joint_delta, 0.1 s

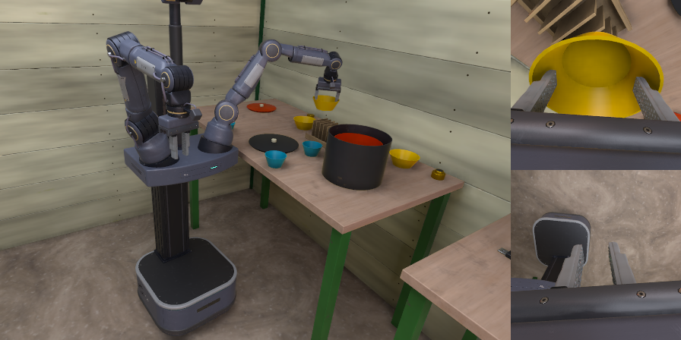R joints -14 20 -11 79 -16 84 -5, 481 -254 247, 0 0 -100, 18 -98 0, 30. L joints 53 17 -8 61 -27 79 -104, 218 715 229, -24 24 -94, -72 -70 1, 92. Torso joints 588. Base. Camera 1369 -698 681, -69 58 -44, 62 78 6

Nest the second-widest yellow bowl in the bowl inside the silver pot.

L429505523490466529515503 B500500500
